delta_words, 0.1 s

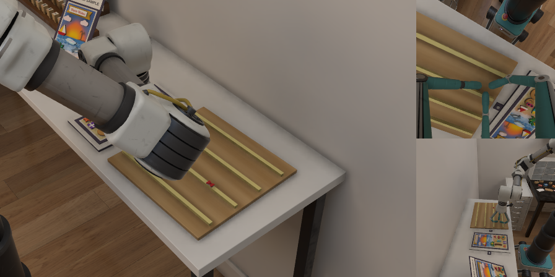R -144 908 1022, 4 100 3, -61 0 79, 16, tips 0 -16 166, 12 7 166, -12 7 167. Base. Camera 925, 0 65 76, 100 0 0

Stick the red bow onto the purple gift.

R right 62 near 47 tipnear 1 ccw 1 tipleft 1 open 2t500500501i501501501m499501501 B500500500
